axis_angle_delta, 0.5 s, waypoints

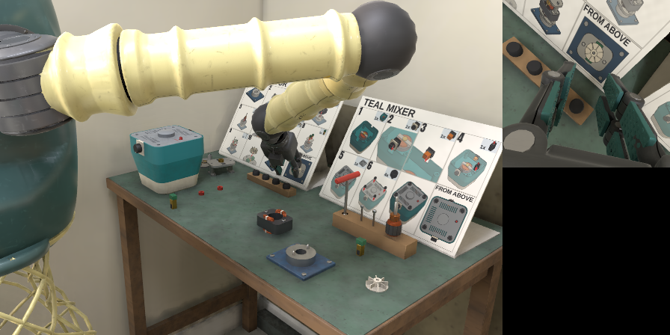R 783 -33 883, 60 33 -73, 48 -88 0, 37. Camera -146 -1010 1383, 59 73 -35, 78 -63 0

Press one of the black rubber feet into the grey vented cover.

position: 0.1 0.3 -2.9; gripper: 2.7
